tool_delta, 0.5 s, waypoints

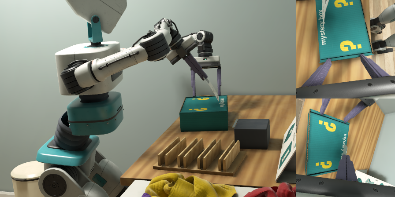R 199 352 1834, 58 81 -2, 80 -58 -15, 0. L 225 462 1993, -6 93 -35, -98 0 18, 99. Base. Camera 552, -2 23 97, 100 8 0

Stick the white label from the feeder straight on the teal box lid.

R498477523499499501501 L495501510500498500501 B500500500
